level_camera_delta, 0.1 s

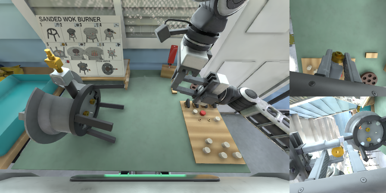R 114 227 234, -97 -13 22, -13 99 3, 40. L 100 222 237, -15 99 3, 22 0 98, 25. Base. Head 0 52. Camera 496, 0 79 61, 100 0 0

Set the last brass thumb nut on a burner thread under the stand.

R491498502500500500500 L500499500500500500475 B500500500 E501499
